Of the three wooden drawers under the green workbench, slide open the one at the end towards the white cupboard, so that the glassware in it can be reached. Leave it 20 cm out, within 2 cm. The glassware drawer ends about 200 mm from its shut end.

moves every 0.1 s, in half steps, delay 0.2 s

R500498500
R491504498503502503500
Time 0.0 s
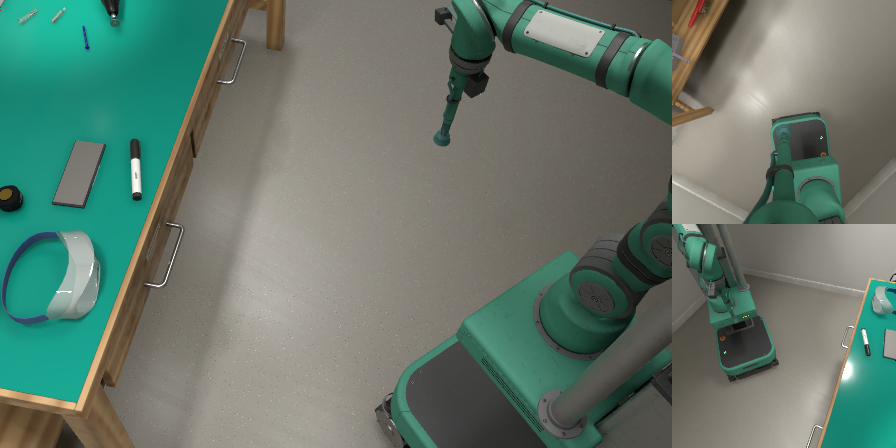C557 R575760471500600500582500557040e644668407

R478510495505506511500
R461518494509510520500
R446526491513512528500
R438530491514514529500
R435530490514516531500
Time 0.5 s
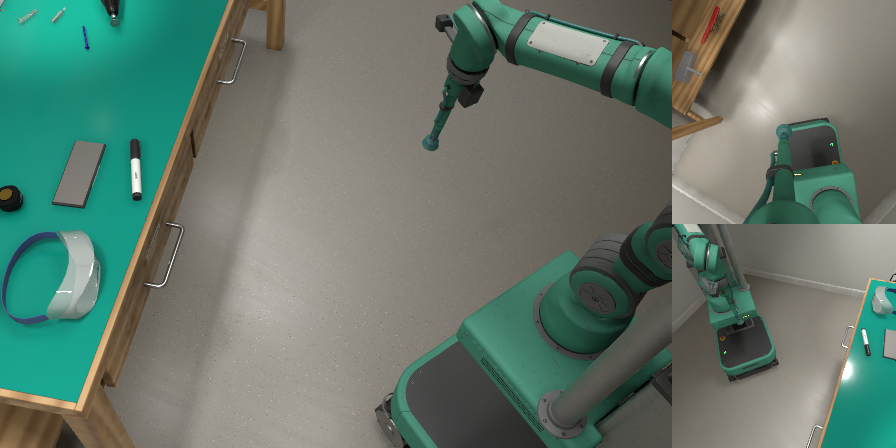C557 R566764470487599507585508552040e648669403

R435530490512518532500
R435530488509518533500
R433532491507516533500
R432532491507516533500
R429532490505516534500
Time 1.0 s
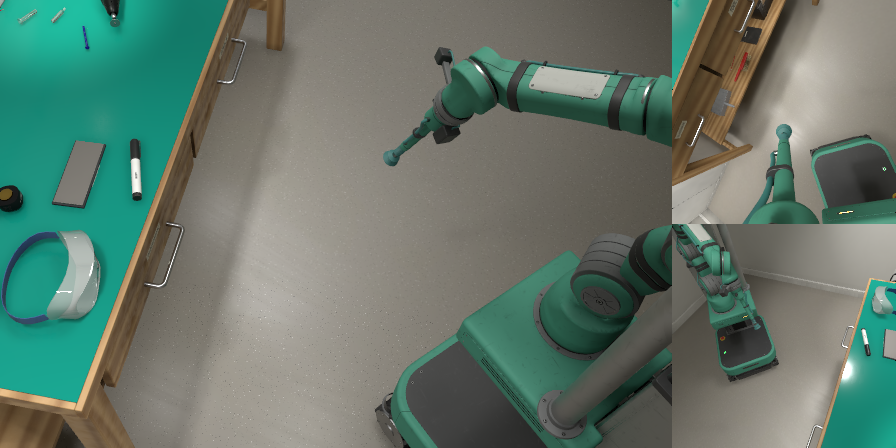C557 R548773467462590521588528539040e652671401

R429532490503516536500
R427532490499516537500
R425532491497514536500
R425534491497512536500
R425532491495510536500e443514525
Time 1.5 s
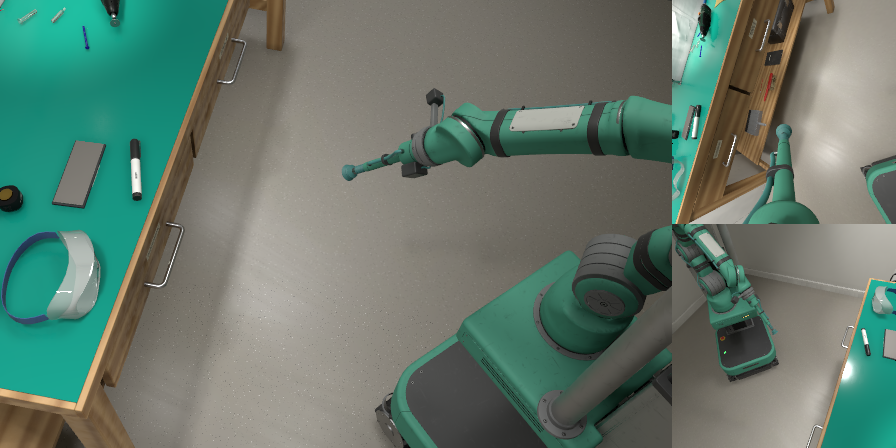C557 R528783464440574530580554526040e646674405

R423532489495508536500e431518528
R418532486493506537500
R416532487491504537500
R415532489489502538500
R411534492489500538500
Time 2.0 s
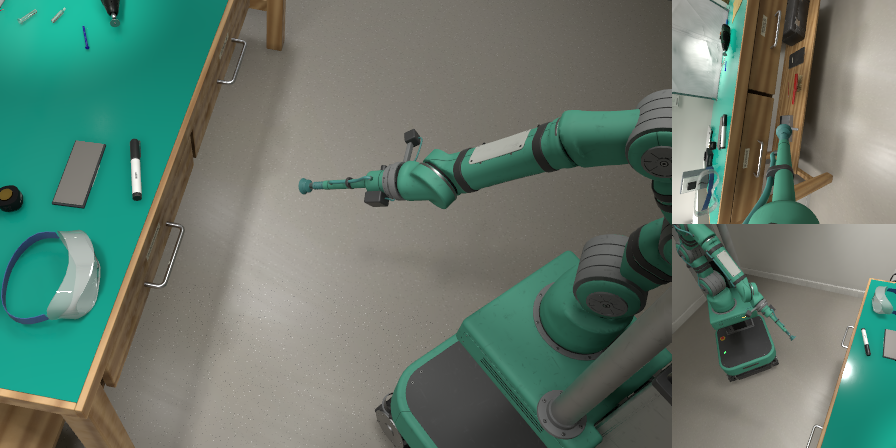C557 R506792462422553532560578516040e627681412

R410532495489500538500
R408532495489498536500
R408530495490494534500
R411526499490494534500
R413522500492494531500
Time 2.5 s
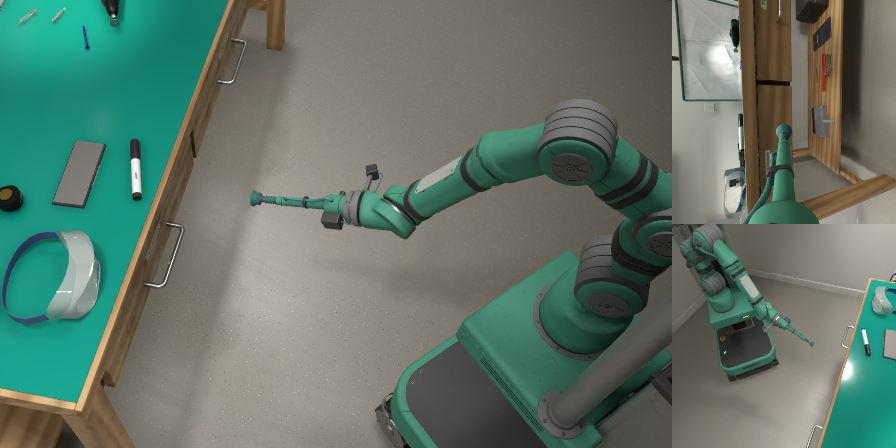C557 R481801460408528527531595507040e602699421

R416520501493492529500
R420516504494492524500
R423512508495494522500
R432508508496496518500
R446504506497496513500
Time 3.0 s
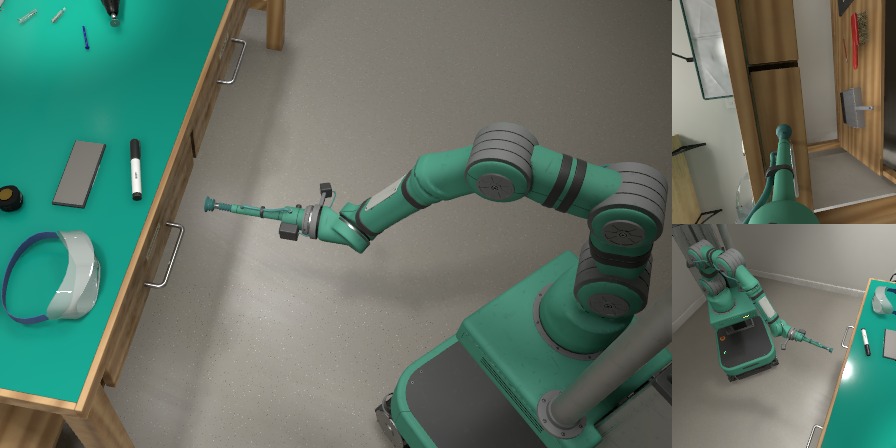C557 R458807460402507520507600501040e583722427

R462498506
R477498506499498504500
R486496504
hold
hold
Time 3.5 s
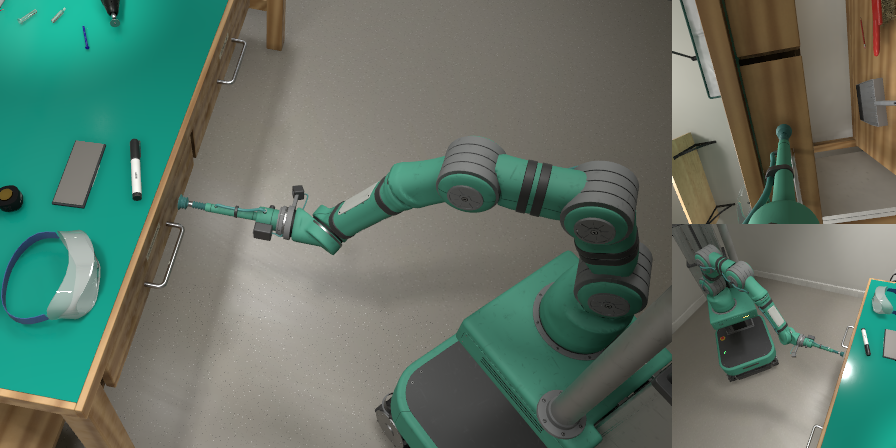C557 R448808462402500518500600500040e577730429

hold
hold
hold
R502494501
hold
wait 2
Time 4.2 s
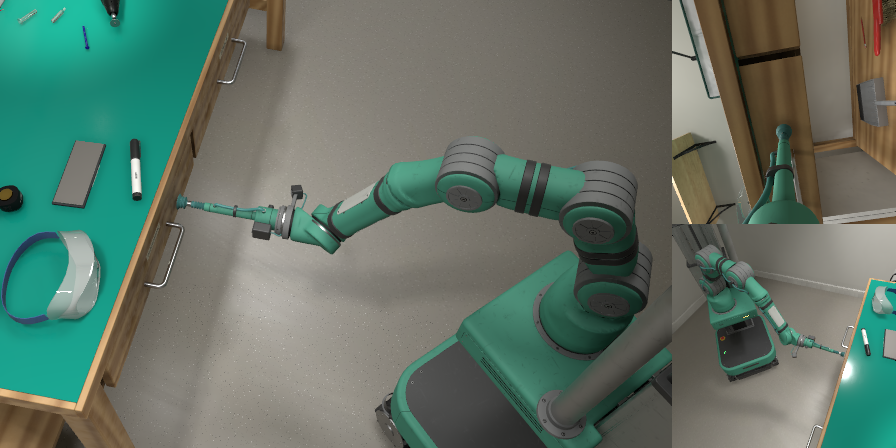C557 R448807462402500518500600500040e578730429

R502496499500500500460
R496496501
R492496502
R490498503
R490498501
R490498501
R508500500
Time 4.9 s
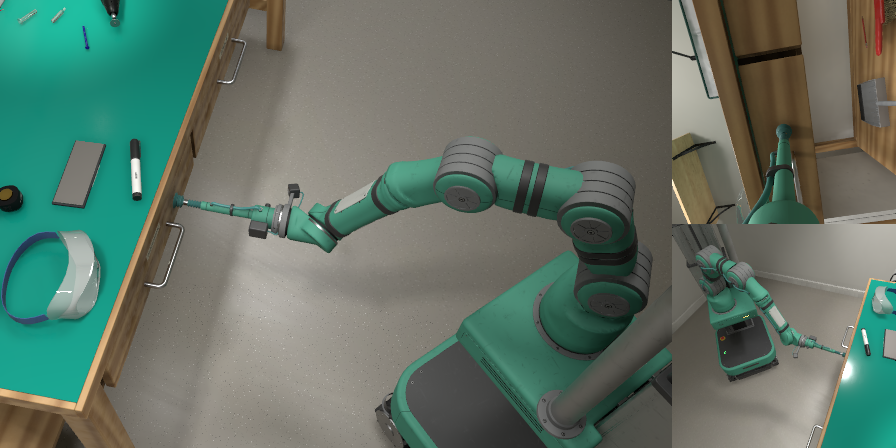C557 R445807462402500518500600500000e576731429

hold
hold
hold
R506500498
hold
R508500498
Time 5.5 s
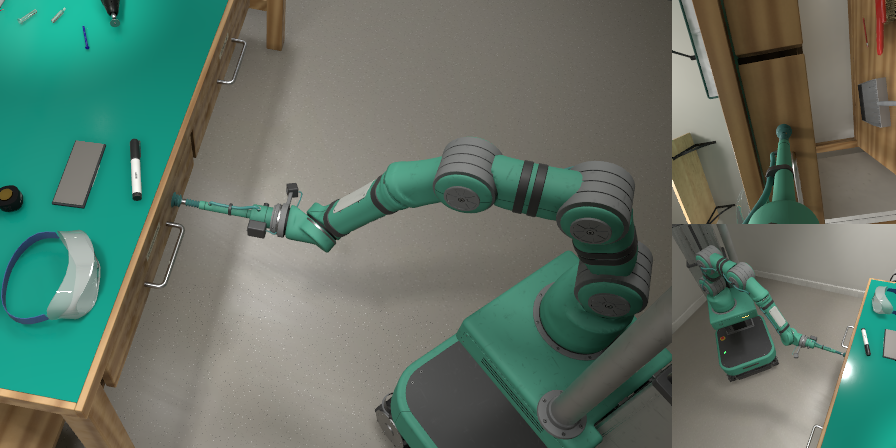C557 R445807462402500518500600500000e576731429

R514500498
R522500496
R533500493
R546500492
R557500489
R569500486
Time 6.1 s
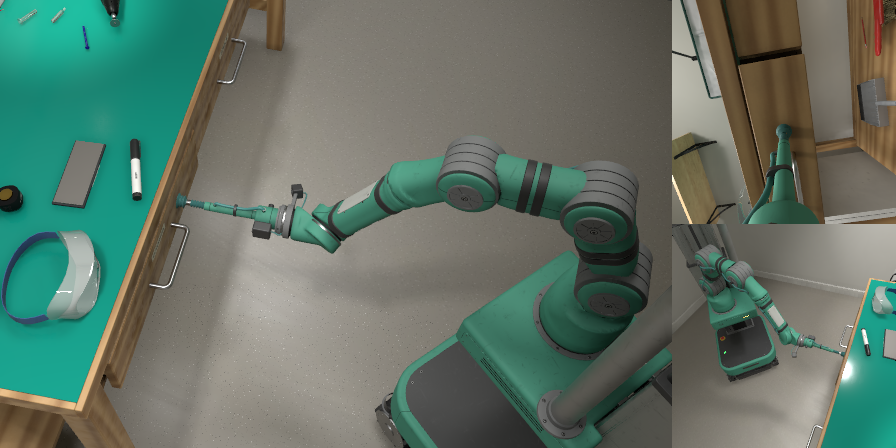C557 R450807461402500518500600500000e579729429

R581500485
R591500483
R594500482
R594500482
R592500482
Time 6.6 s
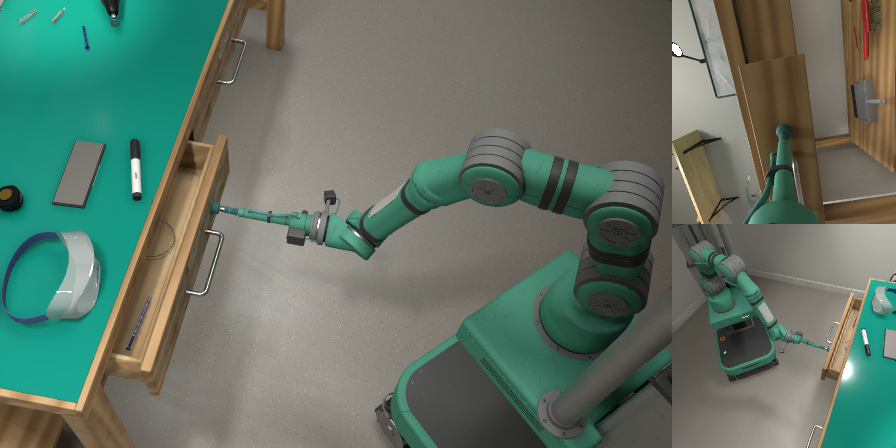C557 R470807458402500518500600500000e588722427

R586500482
R576500484500498500500
R562500486
R550500487
R539500490
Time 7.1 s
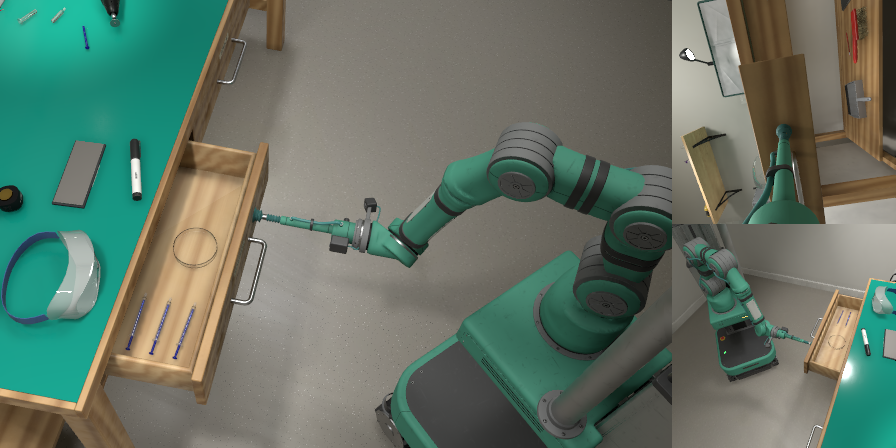C557 R489807454402500517500600500000e597717427

R530500490
R523500492500498500500
hold
hold
R509500494500498500530
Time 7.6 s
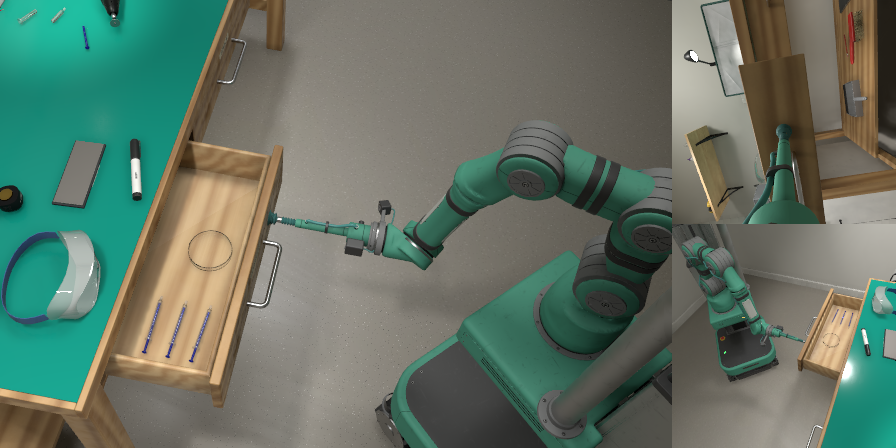C557 R494807454401500517500600500000e599716427

hold
hold
hold
R506498500
hold
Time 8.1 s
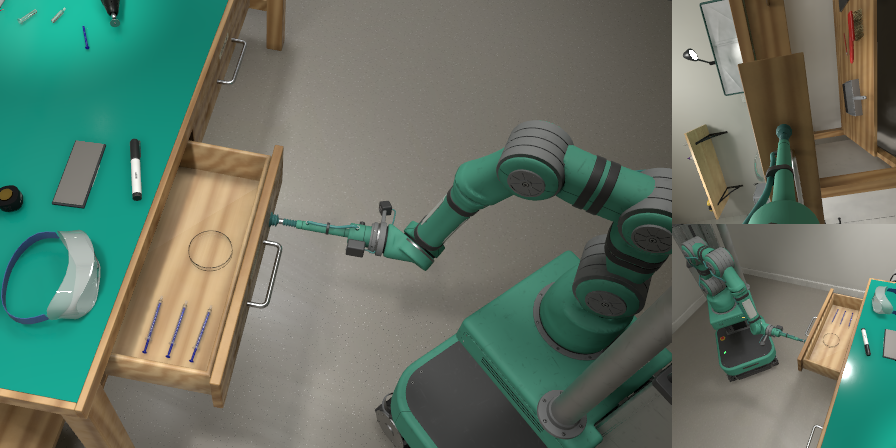C557 R495807453401500516500600500040e599716427

R502498501
R508498500
R520498497
R540498494
R556496492
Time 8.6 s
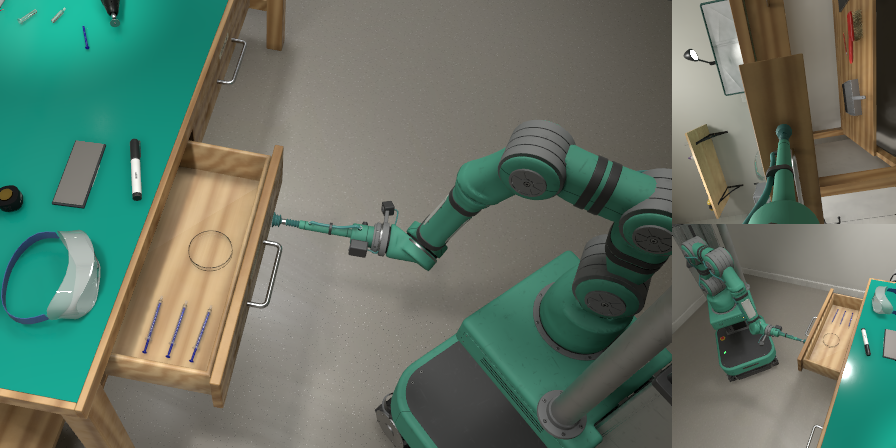C557 R498807452401500516500600500040e600716427

R563498490
R563498490
R550498493
R534498495
R518498497
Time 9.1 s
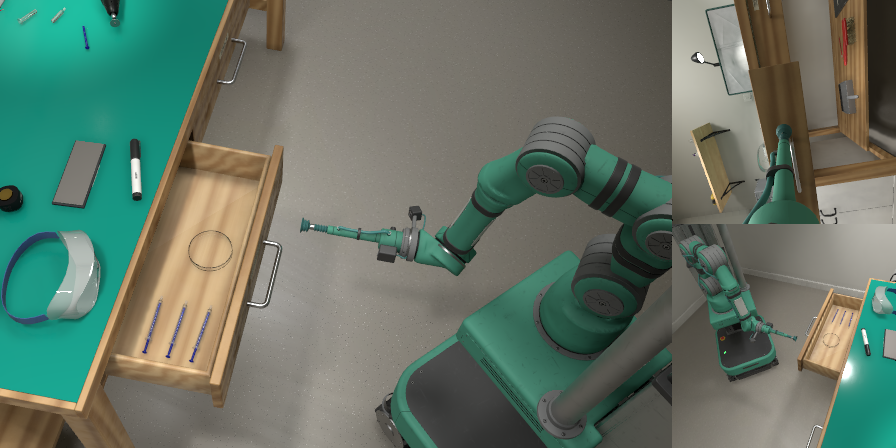C557 R513807450401500516500600500040e607713427

R506498498
hold
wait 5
R501500502
hold
hold
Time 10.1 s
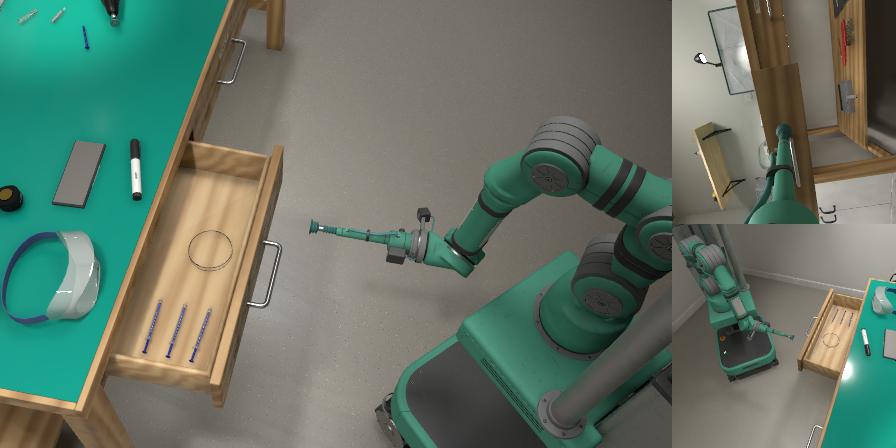C557 R515807450401500516500600500040e608713427

hold
hold
hold
hold
hold
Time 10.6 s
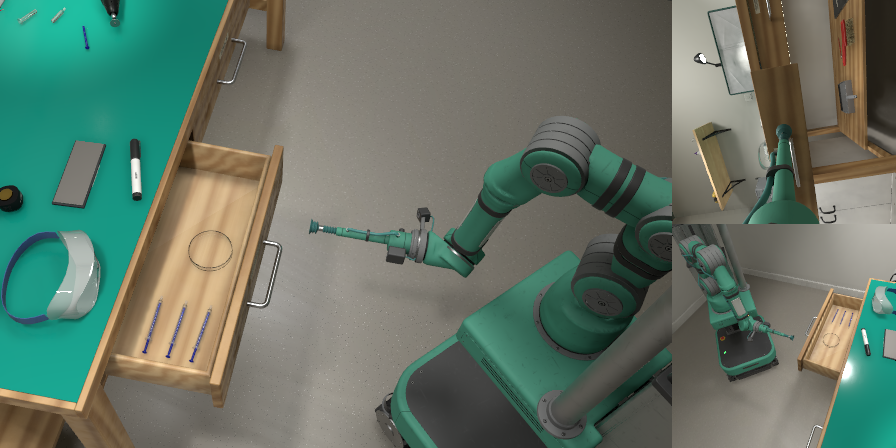C557 R515807450401500516500600500040e608713427

hold
hold
hold
hold
hold
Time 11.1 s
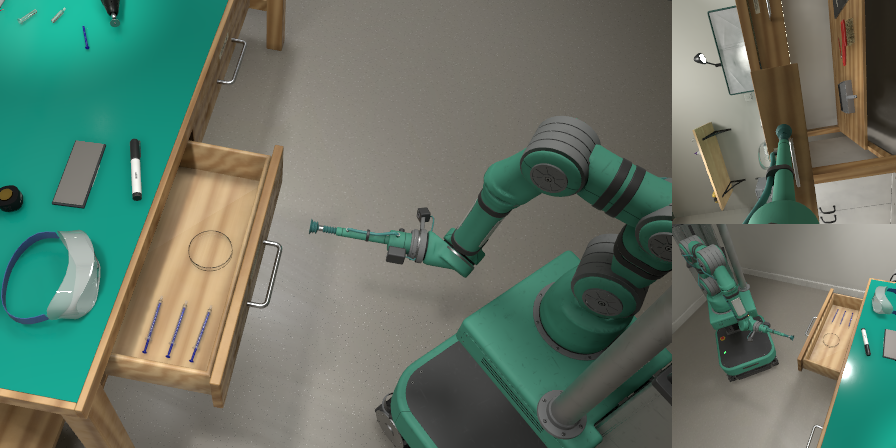C557 R515807450401500516500600500040e608713427

done
